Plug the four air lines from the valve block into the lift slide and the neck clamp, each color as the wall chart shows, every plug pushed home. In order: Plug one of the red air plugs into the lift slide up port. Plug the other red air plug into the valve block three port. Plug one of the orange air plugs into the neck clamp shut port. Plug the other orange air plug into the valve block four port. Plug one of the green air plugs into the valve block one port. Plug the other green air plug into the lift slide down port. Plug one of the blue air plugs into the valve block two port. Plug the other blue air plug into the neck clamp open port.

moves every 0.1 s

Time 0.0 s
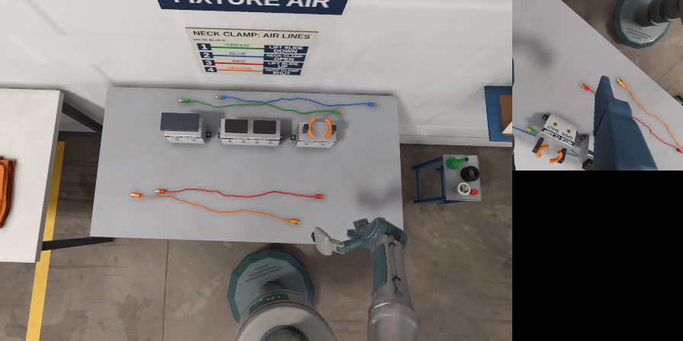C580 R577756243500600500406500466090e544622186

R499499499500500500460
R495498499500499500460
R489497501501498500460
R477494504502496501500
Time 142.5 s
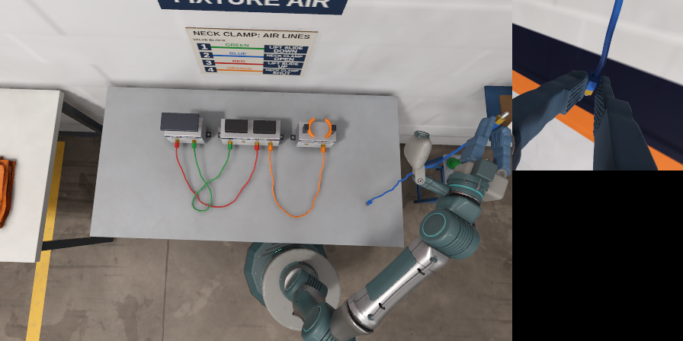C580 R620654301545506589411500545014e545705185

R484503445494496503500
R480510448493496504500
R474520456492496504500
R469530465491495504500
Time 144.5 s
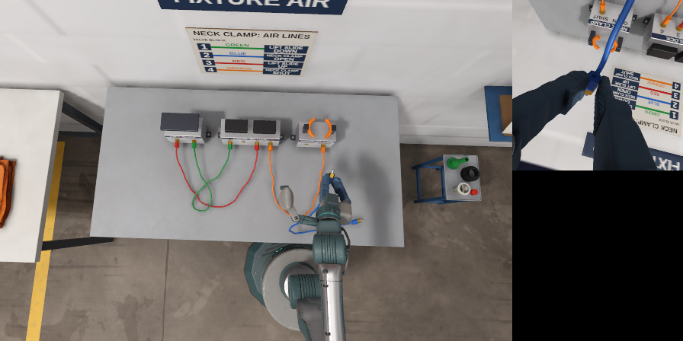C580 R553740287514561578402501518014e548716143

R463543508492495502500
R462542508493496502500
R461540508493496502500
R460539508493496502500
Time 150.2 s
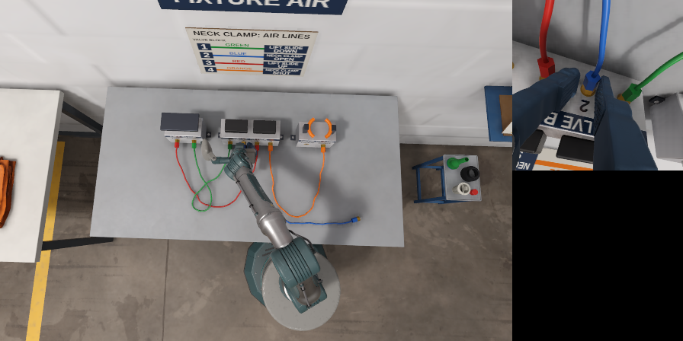C580 R484815330499586551400500499024e526714225

R500493496
R501487491500501500500
R509480482499504500500
R520477475499507499500
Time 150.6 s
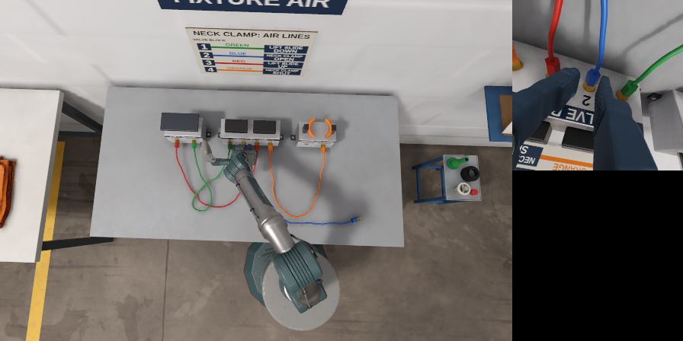C580 R485811327500586550400500501024e528712220

R534482470498510499500
R544491469497513499500
R549497470496515500500
R549500470496515500500
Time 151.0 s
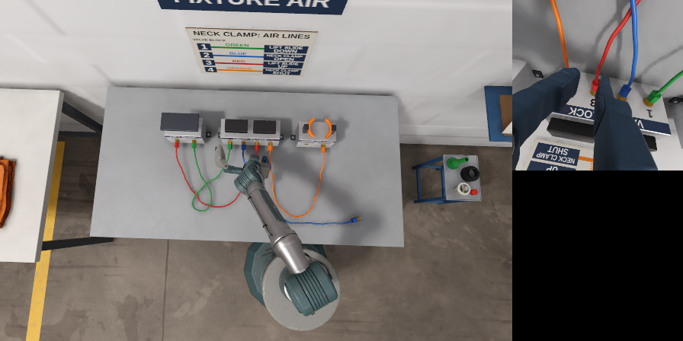C580 R502806314510588547402501519024e536708208

R550500470496515499500
R550500470496515499500
R550500470496516499500
R550500470497516499500
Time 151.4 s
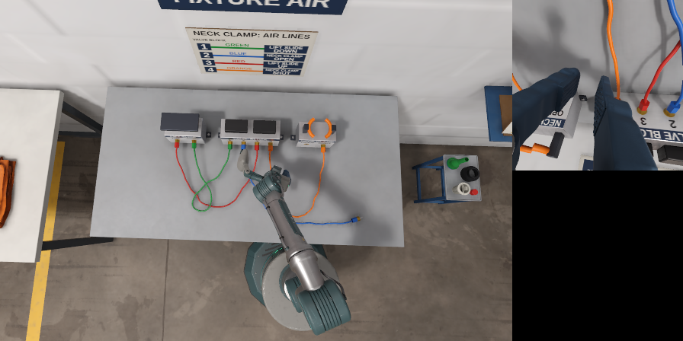C580 R523806302519590539408502540024e543706198

R549500470497515500500
R549500470496515500500
R549500470496515500500
R549500470496515500500
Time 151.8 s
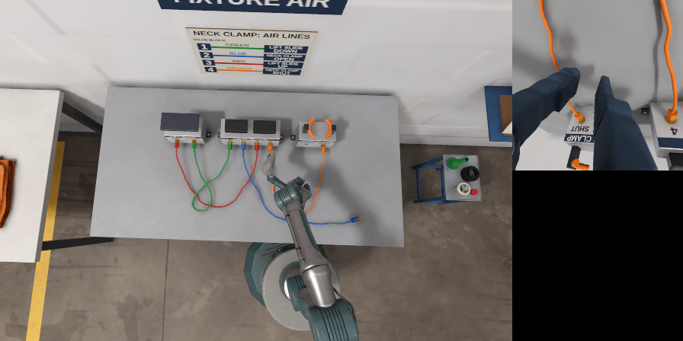C580 R544807290525592530419503559024e547705187

R549499469496516500500
R549499470497516500500
R549500470497515500500
R548500470497515501500
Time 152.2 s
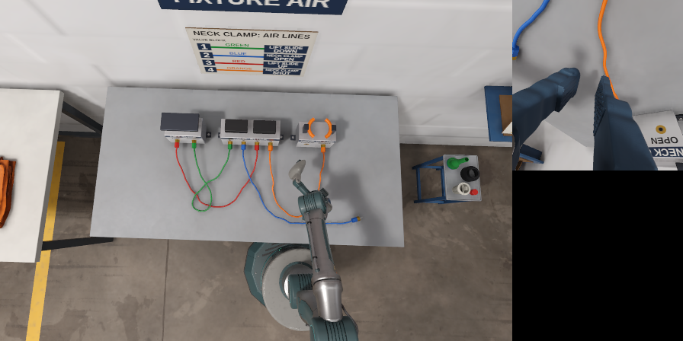C580 R565807277529594519434505575024e547705179

R548501469497515501500
R548501470497515501500
R547503471497515501500
R545506473497515501500
